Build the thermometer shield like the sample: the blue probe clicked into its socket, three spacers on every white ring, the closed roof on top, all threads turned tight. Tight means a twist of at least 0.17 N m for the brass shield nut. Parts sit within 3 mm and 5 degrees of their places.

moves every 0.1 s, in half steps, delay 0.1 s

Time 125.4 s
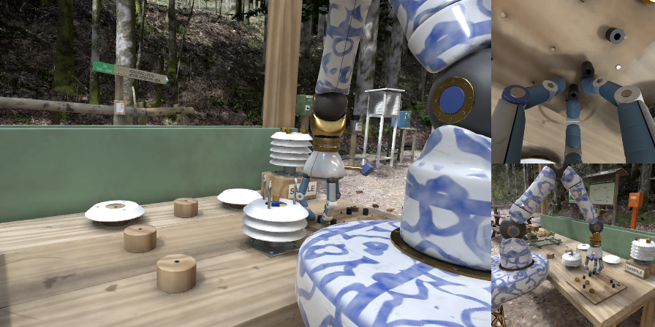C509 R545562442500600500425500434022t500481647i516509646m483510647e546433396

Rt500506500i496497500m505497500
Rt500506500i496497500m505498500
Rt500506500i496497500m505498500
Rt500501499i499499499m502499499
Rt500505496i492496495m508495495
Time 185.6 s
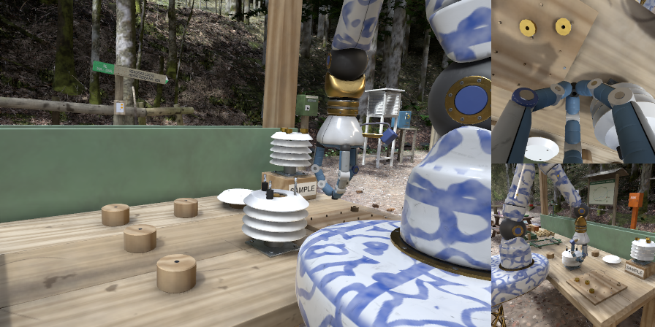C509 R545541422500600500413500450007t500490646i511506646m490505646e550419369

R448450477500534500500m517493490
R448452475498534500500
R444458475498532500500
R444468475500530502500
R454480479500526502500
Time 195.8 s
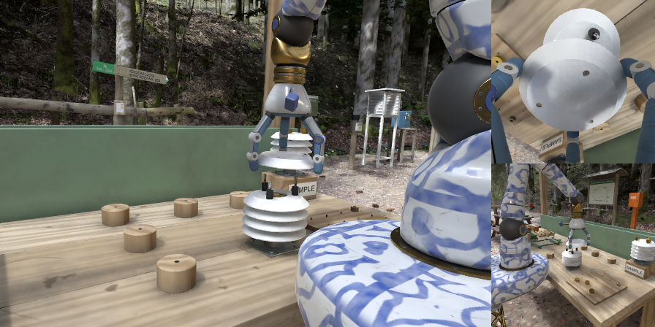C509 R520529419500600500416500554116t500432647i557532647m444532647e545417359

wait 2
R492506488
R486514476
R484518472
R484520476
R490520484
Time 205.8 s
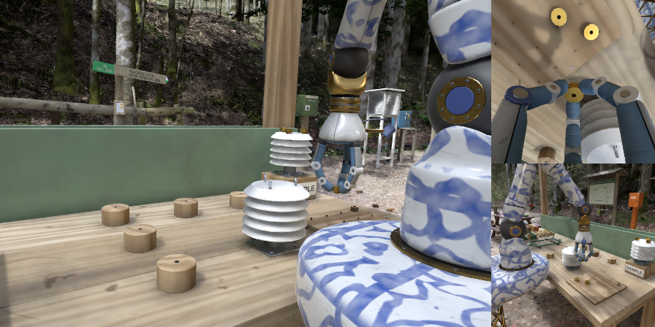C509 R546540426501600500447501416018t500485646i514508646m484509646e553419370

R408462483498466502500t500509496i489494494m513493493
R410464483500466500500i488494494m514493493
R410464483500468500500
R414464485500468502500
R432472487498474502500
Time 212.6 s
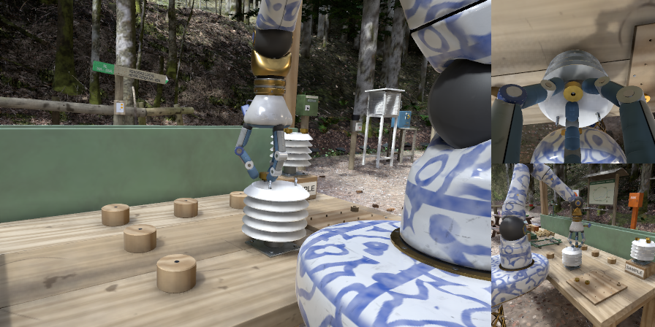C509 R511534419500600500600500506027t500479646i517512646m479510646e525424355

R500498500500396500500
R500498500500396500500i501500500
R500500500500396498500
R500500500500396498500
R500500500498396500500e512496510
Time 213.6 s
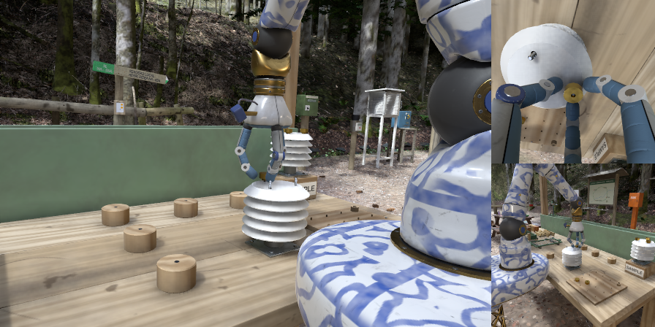C509 R511534419500600500455500589029t500478646i519511646m480511647e537420362

R500500500500396500500
R500500500500396498500
R500498500500396498500
R500498500500396500500
R500500500500396500500
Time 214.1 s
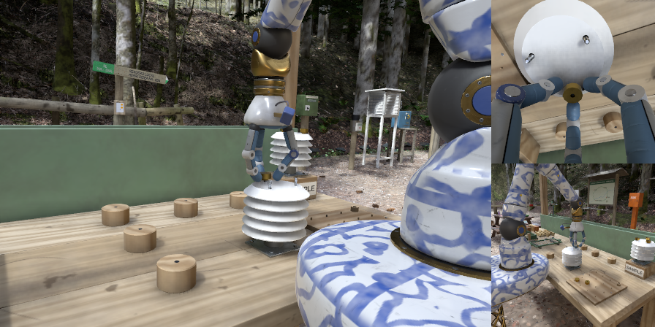C509 R511534419500600500401500511029t500478646i519511646m480512647e541419365

R500500500500396500500e502500504
R500500500500396500500
R500500500500396500500
R500500500500396500500
R500500500500404500500
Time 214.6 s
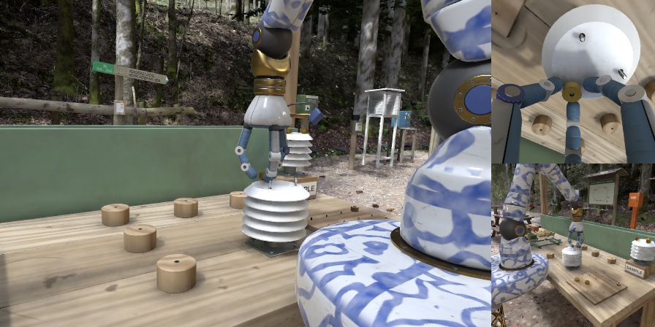C509 R511534419500600500436500423029t500478646i519511646m480512647e543419366

R500500500500440500500
R502498500500480500500
hold
R500500500
Rt500501500i498499500m502499500
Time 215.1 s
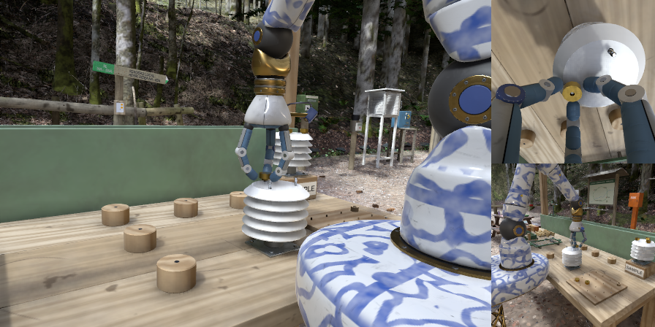C509 R511534419500600500477500403029t500478646i519511646m480512647e544419367

Rt500504500i497498500m504497500
Ri497498500
Rt500504500i497498500m504497500
Rt500499500i496498500m505498500
Ri496498500m505498500
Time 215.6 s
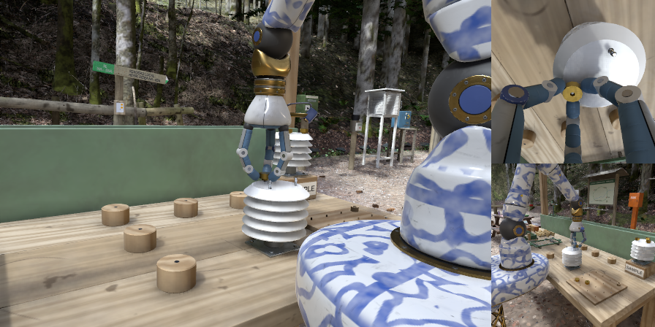C509 R511534419500600500477500403022t500481646i516510646m484509647e544419367

Rt500502500i498499499m503499499
Rt500507498i493496496m507496496
Rt500511496i488493493m512493492
Rt500511495i487492492m514492491
R500500500500506500500i488492493m513492492
R500498500500544500500
R500498500500586500500m512492493
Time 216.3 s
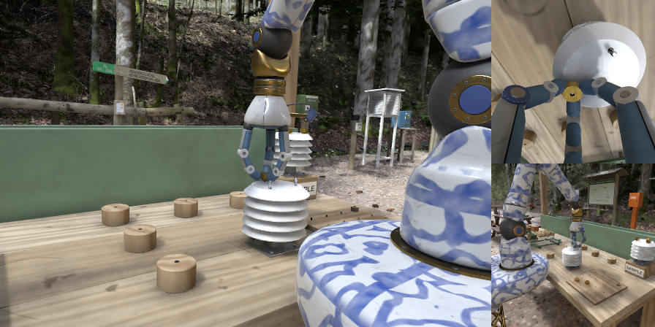C509 R511534419500600500475500403017t500482646i514509646m487508646e544419367

R502498500500604500500
R502498500500606500500
R502498500500608500500
R502498500500608500500
R502498498498606500500e486502490
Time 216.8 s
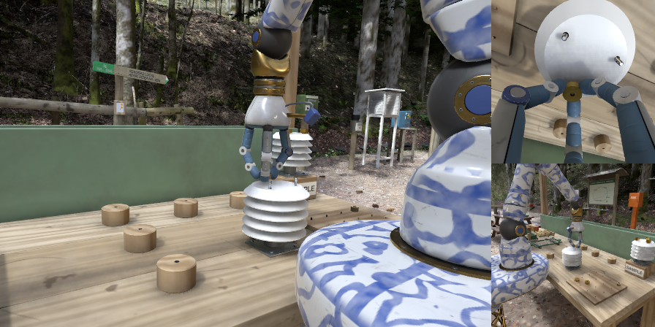C509 R510534419500600500408500462017t500482646i514509646m487509646e542419366

R502498498498606500500
R502498498500608500500
R502498498500608500500i488494494
R500498498500606500500
R500498498500606500500
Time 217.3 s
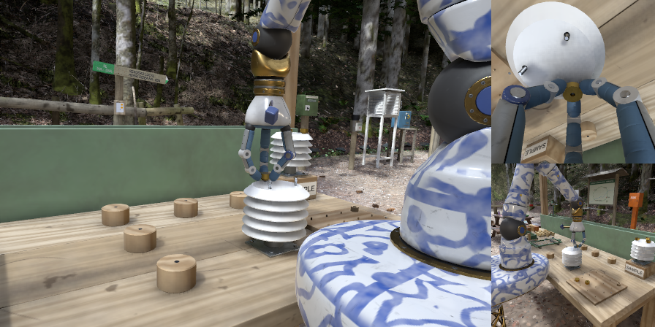C509 R511534420500600500419500558017t500483646i514509646m487509646e539420364

R500498498500608500500
R500498498500608500500e484504486
R500498498500608502500
R500498498500606502500
R500498498500606500500
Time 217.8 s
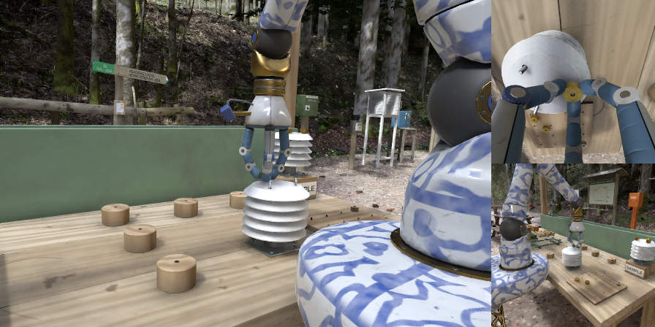C509 R511534419500600500507500600018t500483646i514510646m487509646e535421361

R498498498500606500500e476506482
R498498498502606500500
R498498498502608500500
R498498500500608500500
R498496500500608500500
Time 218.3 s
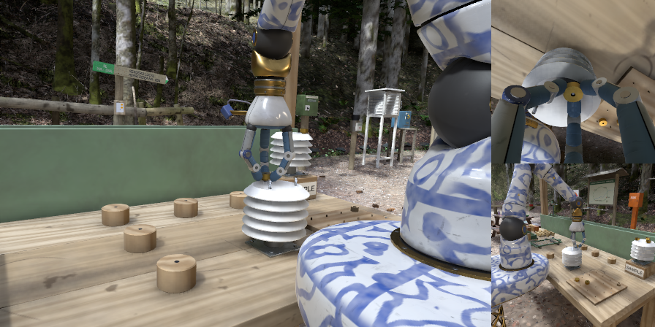C509 R511534419500600500588500547018t500483646i514510646m487509646e529423357

R500496500500608500500
R500498500500606502500e460520476
R500498500502606500500
R500496500502600500500
R500496500500562500500i487493493m511490493
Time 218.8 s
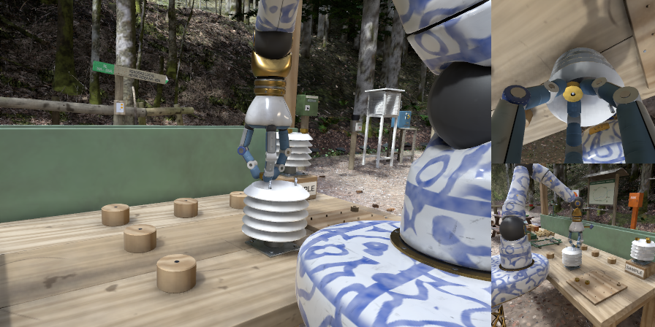C509 R511534419500600500586500449018t500483646i514509646m487509646e518428351

R500498502500520500500
hold
hold
R500496500500496500500t500505498i494496497m506495497
R500496500500492500500t500501500i500499500m501500500
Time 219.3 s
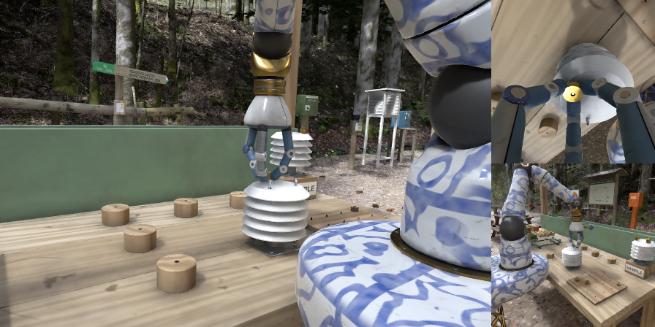C509 R511534419500600500569500428018t500483646i514510646m487509646e515430350

R500498500500484500500t500499500i501500500m499501500
R500498500500472500500t500499500i501501500m499501500
R500498500500440500500t500498499i502501499m499501499
R500500500500410500500t500497499m498501499
R502500500500398500500i502500500
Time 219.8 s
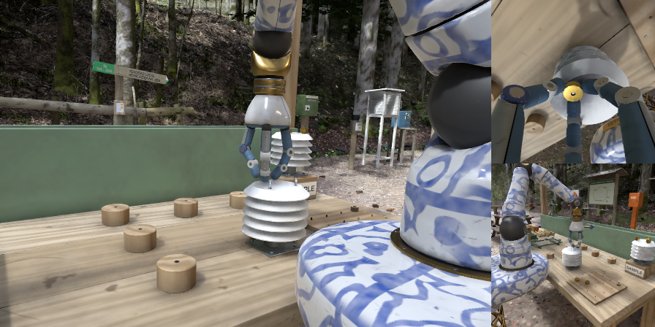C509 R511534419500600500586500448023t500481646i516512647m485510647e519428351

R500498500500396498500t500499500i501500500m499501500
R500498500500394498500i501500500m498501500
R500500500500394500500t500500501i501500501
R500500500498396500500m498500501
R500500500498396500500t500499501i501500501
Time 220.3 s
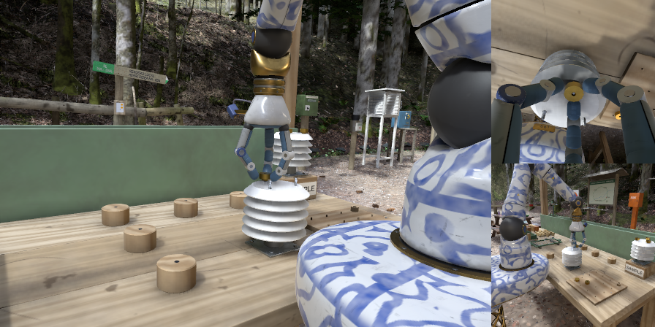C509 R511534419500600500590500543027t500479646i518512646m482511646e529423357

R500500500500396500500
R502500500500396500500i501499500m499500500
R500500500500396500500e512496510
R500498500500396500500
R500498500500396500500
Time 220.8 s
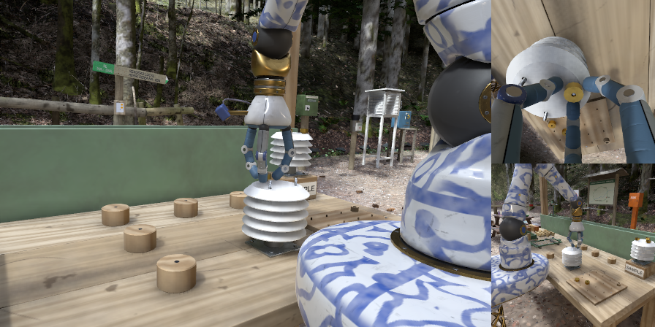C509 R511534419500600500513500599029t500478647i519511647m481511647e535421361

R502500500500396500500
R500500500500396498500
R500500500500396498500
R500500500500396500500
R500500500498394500500
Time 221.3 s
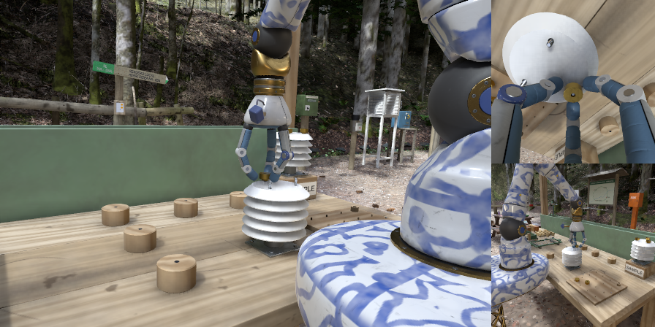C509 R511534419500600500424500565029t500478647i519511647m480511647e539420363

R500500500500396500500
R498500500500396500500
R500498500500396500500
R500498500500396500500e504500502
R500500500500396500500
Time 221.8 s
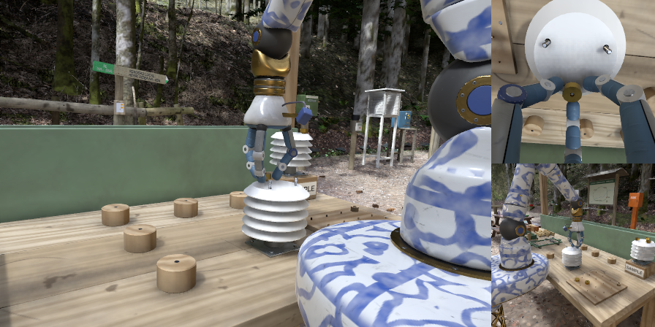C509 R511534419500600500404500471029t500478647i519511647m480511647e542419366

R500500500500394500500
R502500500500396500500
R500500500500404500500
R500500500500438500500
R500500500
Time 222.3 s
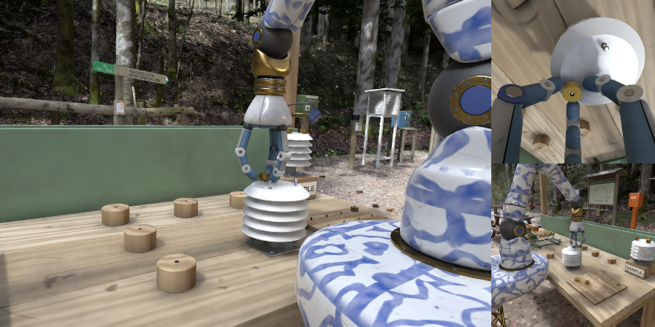C509 R511534419500600500469500405029t500478647i519511647m480511647e544419367

hold
hold
Rt500505500i494497500m505497500
hold
Rt500506500m505497500
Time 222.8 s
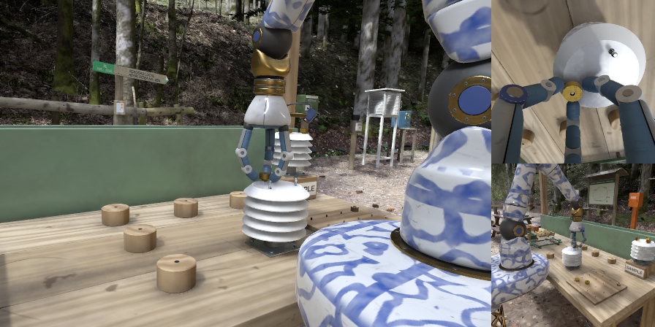C509 R511534419500600500479500402024t500480647i517510647m482510647e544419367

Rt500501499i496498499m505497499
Rt500503499i496497498m503498499
Rt500507497i491494495m508496496
Rt500512495i486492492m512493493
Rt500513494i484491491m514492492
R500498500500524500500
R500498500500566500500i485491492
R500498500500596500500t500511495
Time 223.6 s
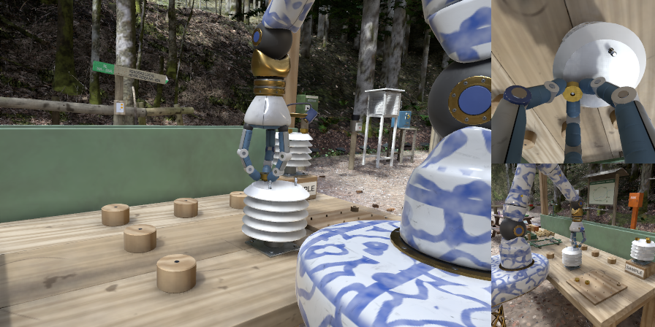C509 R511534419500600500472500404018t500483647i514508647m486508646e544419367

R500498500500608500500
R500498498500608500500
R502498498500606500500
R502498498500608500500e486502490
R500498498500608500500
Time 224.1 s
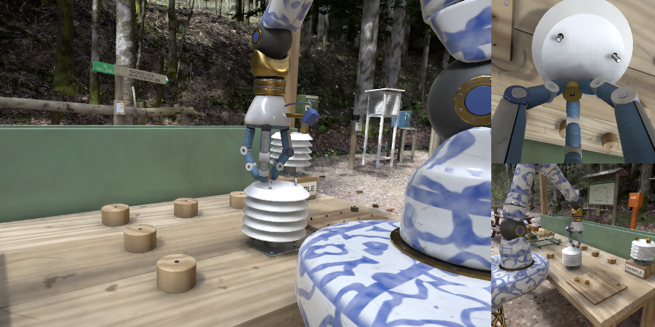C509 R511534419500600500405500469018t500483647i514508647m486508646e542419366

R500498498500608500500
R502498498500608500500
R502498498500606500500
R500498498500608500500
R500498498500608500500
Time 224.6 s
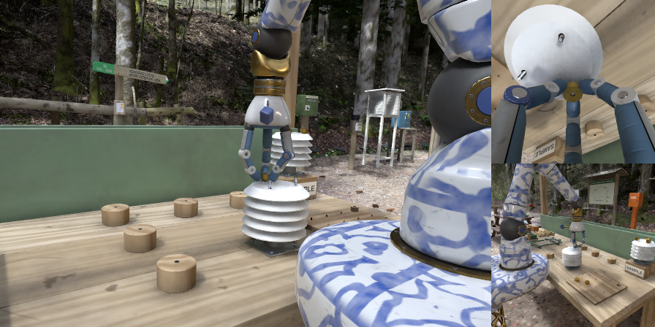C509 R511534419500600500424500565018t500483647i514509647m485509647e539420363

R500498498500606502500
R500498498500606502500e482504486
R500498498500608500500
R500498498500608500500
R500498498500608502500
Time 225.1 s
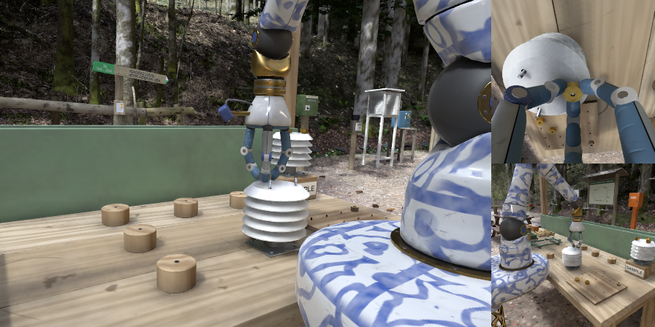C509 R511534419500600500516500599018t500483647i514509647m485509647e534421361

R500498498500606500500i486490492m514491492
R498498498500606500500
R498496500500608500500
R500496500500608500500e468512478
R498498500500608500500
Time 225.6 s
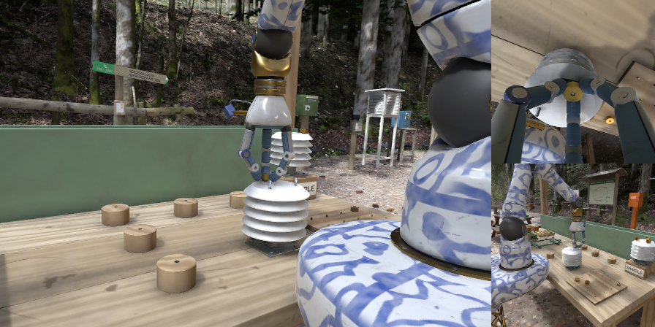C509 R511534419500600500593500538018t500483647i514508647m486509646e529423357

R498498500502608500500
R500496500502606500500
R500496500500606502500
R500498500500582502500
R500498500500540500500
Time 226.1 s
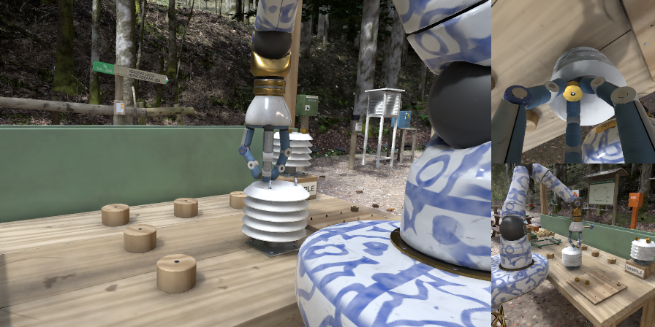C509 R511534419500600500581500441018t500483647i514508647m486509646e519428351

hold
R500496502
hold
Rt500506498i492495496m506495497
R500496500500496500500t500499500i500499500m501500500
R500498500500488500500i501500500m499500500
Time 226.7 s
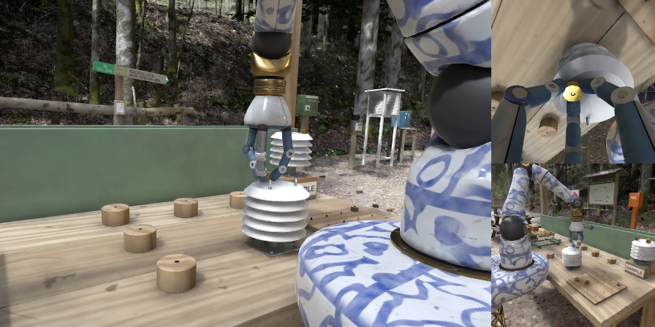C509 R511534419500600500569500428018t500483647i515508647m486509647e517429350

R500498502500480500500t500499500i501500500m499501500
R500498502500456500500t500498499i501501499m498501499
R500500500500424500500t500497499i502501499m498501499
R500500498500404500500t500497500i504502499m497502499
R500500500500396500500e534482516
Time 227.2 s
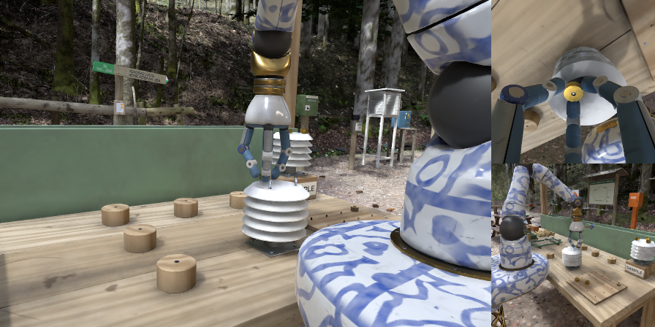C509 R511534419500600500590500457024t500480646i517510647m483510647e521426353

R500500500500394500500
R500500500500394500500i501500500m499500500
R502498500500396500500
R502498500500396500500i499500500
R500500500500396500500
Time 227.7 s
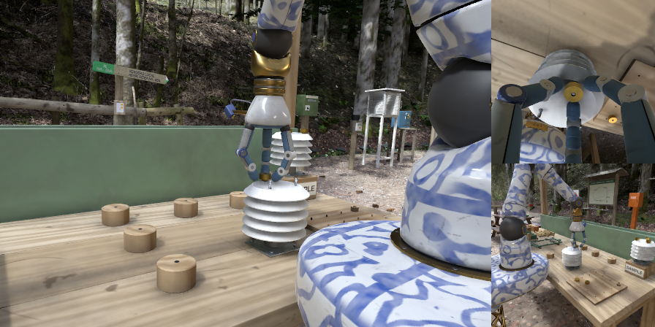C509 R511534419500600500585500552030t500478647i520511647m480511646e530422358

R500500500500396500500
R500500500500396498500
R500500500500396498500
R500500500500394500500e510498508
R500498500498394500500
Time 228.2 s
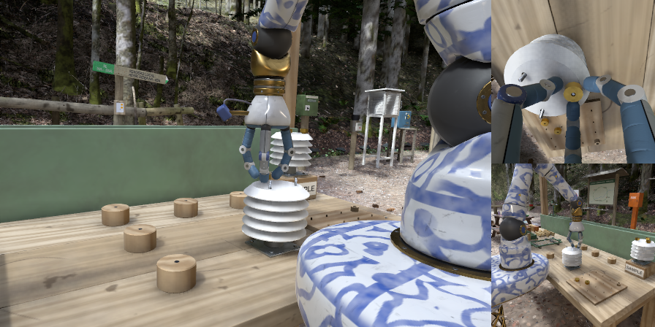C509 R511534419500600500503499600029t500478647i520511647m480511646e536420361

R500498498498396500500
R500500500500394500500
R500500500500394500500
R500500500500396500500
R500500500500396500500
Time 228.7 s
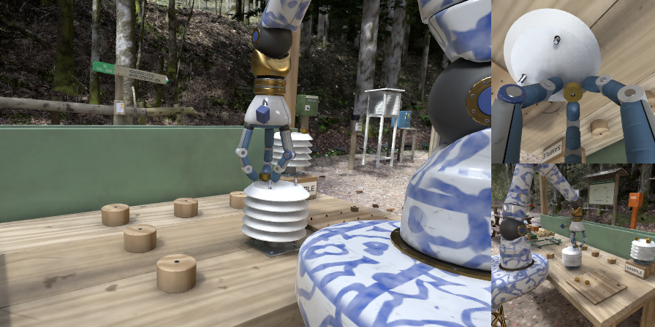C509 R511534419500600500417500556029t500478647i520511647m480511646e540420364

R500500500500394500500
R500500500500396500500
R500500500500396500500
R500498500500394500500
R500498500500396500500
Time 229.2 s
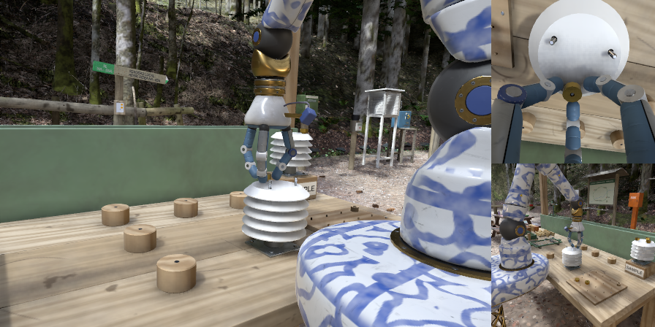C509 R511534419500600500408500460029t500478647i520511647m480511646e543419366

R500500500500396500500e502500502
R500500500500396500500
R500500500502418500500
R500500500502460500500
hold
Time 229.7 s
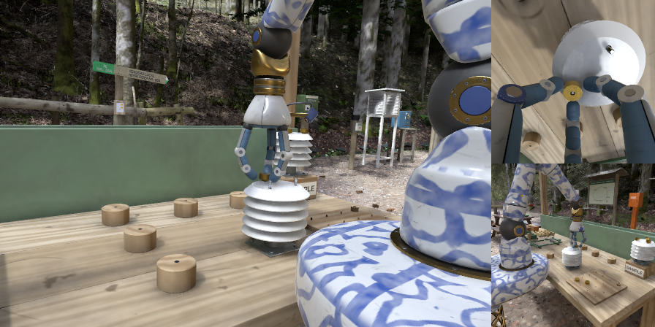C509 R511534419500600500477500403029t500478647i520511647m480511646e544419367

hold
hold
Rt500505500i495497500m503498501
hold
Rt500506500i495497500m504498500
Rt500500499i495497500m505497500
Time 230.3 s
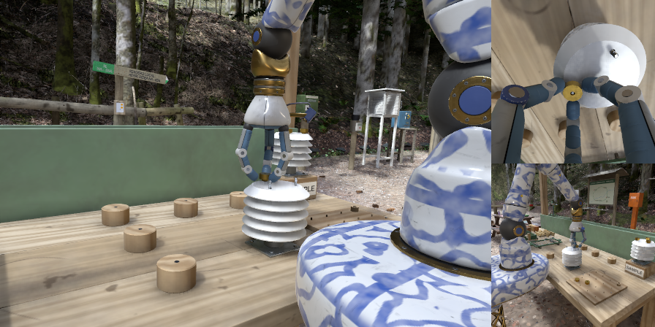C509 R510534419500600500481500402024t500480647i517510647m482510647e544419367

Ri499499499m505497499
Rm505497500
Rt500505498i494497497m503498498
Rt500509497i489494495m507496496
Rt500510496i487493494m509495494
Rt500509497
R500498500500524500500
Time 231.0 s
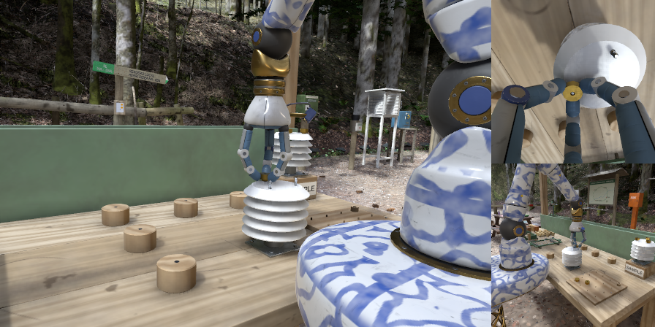C509 R511534419500600500480500402018t500482646i515508647m486508646e544419367

R502498500500568500500
R500498500500598500500
R500498500500606500500i488492494m511495495
R500498500500608500500t500510496i487492494m512494494
R500498498500608502500t500511495i486491492m513493493
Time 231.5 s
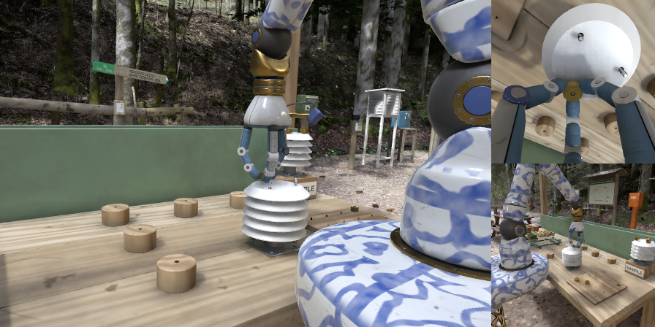C509 R511534419500600500419501441018t500482647i514508647m486508646e543419366

R500498498500608502500i485491492m514492492
R500498498500608500500t500512495
R500498498498608500500e484502490
R500498498500608500500
R500498498500608500500
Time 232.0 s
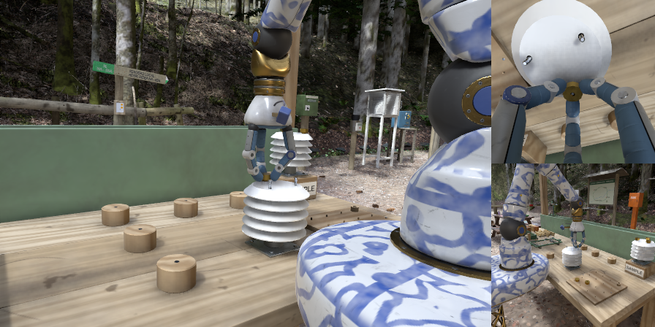C509 R511534419500600500408500538018t500482647i514509647m485508646e540420364

R500498498500608502500
R500498498500608500500
R500498498500606500500
R500498498500608500500
R500498498500608500500
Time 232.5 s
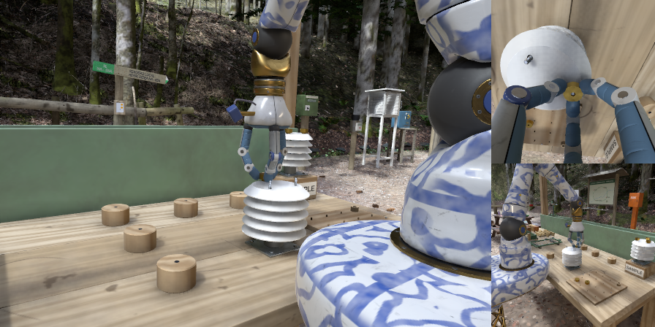C509 R511534419500600500484500599018t500483646i514509647m486508646e537420362

R500498500500608500500e480504484
R500498500500608500500
R500498500502606500500
R500498500502608500500
R500498498500608500500
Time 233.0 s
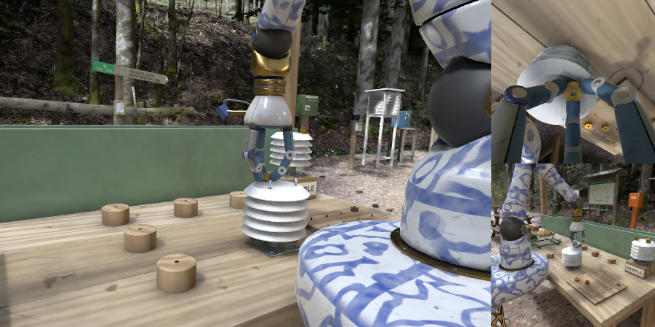C509 R511534419500600500576500565018t500483647i514509647m486508646e532422359

R500498500500606500500e468512480
R500498500502606500500
R500498500502608500500
R500498500500606502500
R500498500500608502500
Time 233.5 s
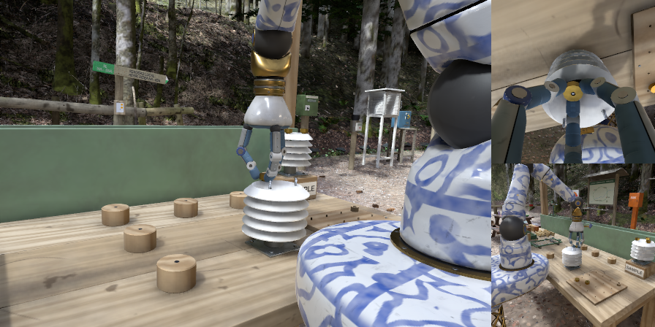C509 R511534419500600500595500469018t500483647i514509647m486508646e523425354

R500498500500584500500
R500498500500540500500
Rt500509496i487491493m513494494
Rt500507497i489492494m511495495
hold
hold
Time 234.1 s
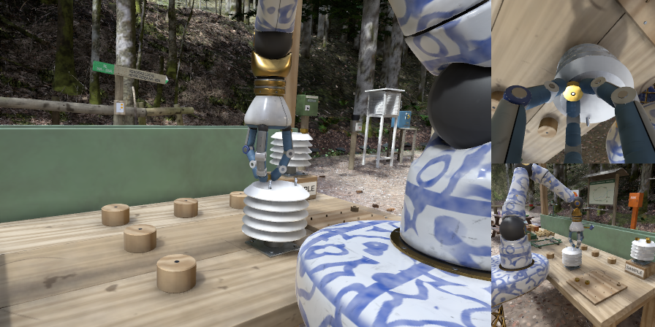C509 R511534419500600500570500428018t500482647i515509647m486508647e517428351

hold
R500496500
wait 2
R500496500500496500500t500506497i491494495m509496496
R500496500500492500500t500502499i497498499m503499499
R500496500500486500500t500499500i501500500m499500500
R500496500500472500500t500499500i501500500m499501500
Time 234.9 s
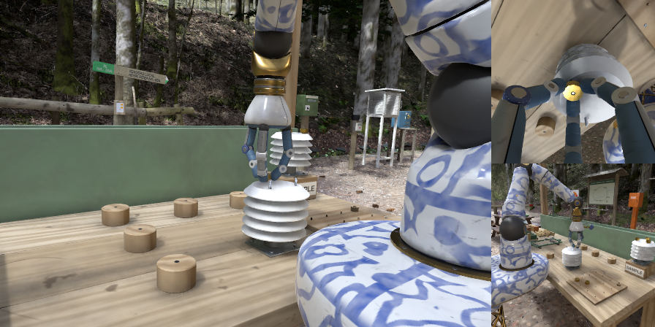C509 R511534419500600500573500431020t500482647i515509648m485509647e518428351

R502498500500440498500t500498500i501500500m499501500
R502500500500412498500t500497500i502501499m498502499
R500500502500398500500t500496500i505502499m496502499
R500500500500396500500t500498500i504502499m497502500
R500500500500394500500i502501499m498501500e528488516
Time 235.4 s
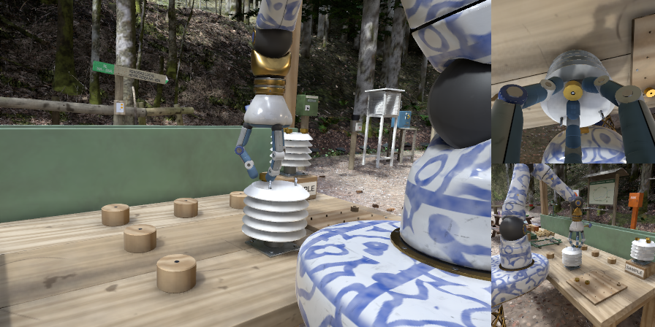C509 R511534419500600500600500496028t500477647i519511647m482511646e525424354

R500500500498396500500
R500500500500396500500
R500498500500396500500
R500498498500394498500
R500500500500394500500
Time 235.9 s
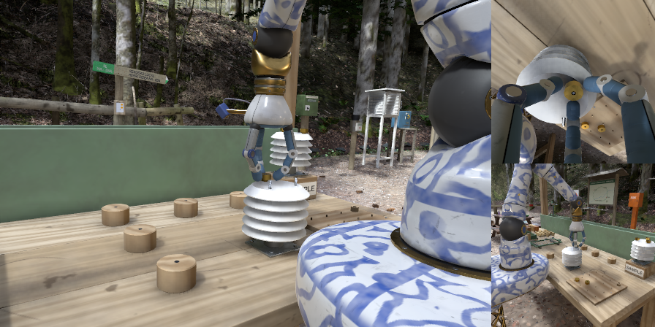C509 R511534419500600500558500582029t500477647i520511646m481511647e532421359

R500500500498396500500
R500500500500396500500
R500500500500394500500
R502500500500394500500
R500500500500396500500
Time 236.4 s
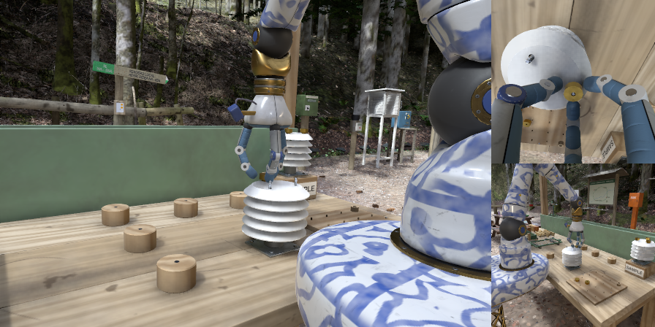C509 R511534419500600500462500592029t500477647i520512646m481511647e538420362

R500500500500396498500e504500506
R500498500500396498500
R500500500500396500500
R502500500500396500500
R500500500500394500500
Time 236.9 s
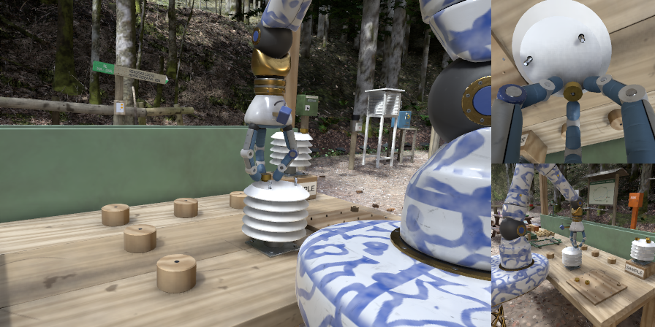C509 R511534419500600500402500519029t500477647i520512646m481511647e541419364

R498498500500394500500
R500498500500394500500
R500500500500396500500
R500500500500396498500
R500500500500394498500
